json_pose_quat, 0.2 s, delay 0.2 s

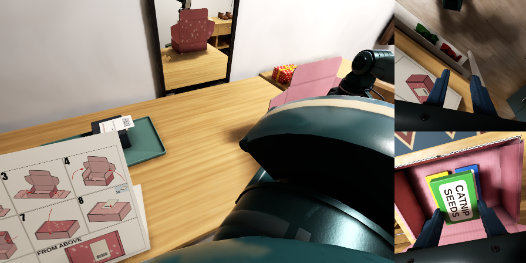R 58 -701 927, 7 -3 -100, 43 90 0, 53. L 335 228 940, 1 -1 -100, 0 100 -1, 33. Base. Head -50 42. Camera 83 -64 1316, 48 -57 -67, -77 -64 0
{"right": {"position": [0.058, -0.701, 0.927], "rotation": [0.036, 0.222, 0.974, -0.006], "gripper": 0.053}, "left": {"position": [0.335, 0.228, 0.940], "rotation": [0.003, 0.001, 1.000, -0.005], "gripper": 0.033}, "base": [0.000, 0.000, 0.000], "head": [-0.872, 0.733]}

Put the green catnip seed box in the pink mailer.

{"right": {"position": [0.071, -0.714, 0.883], "rotation": [0.055, 0.222, 0.973, -0.013], "gripper": 0.044}, "left": {"position": [0.335, 0.228, 0.941]}, "head": [-0.871, 0.733]}
